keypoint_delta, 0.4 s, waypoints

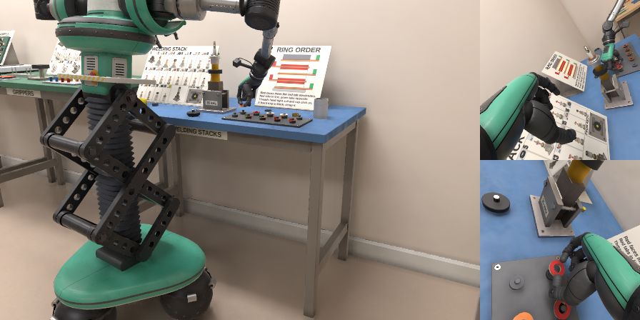R 11 263 1554, -13 99 -5, -39 0 92, 13, tips 17 26 107, 18 65 109, 6 44 65, -10 41 58, -21 40 53. L -322 10 1818, 42 91 -6, -90 42 12, 47, tips 15 -4 125, 15 -90 125, 7 -43 74, -10 -40 66, -22 -39 60. Base. Camera 1049, 0 30 95, 100 1 0

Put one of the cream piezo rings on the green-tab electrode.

R490393509491499515507499493t500502498i501495497m500501499r500500500l500500500 L500500500495502500503498499t500500500i500500500m500500500r500500500l501500499 B500500500
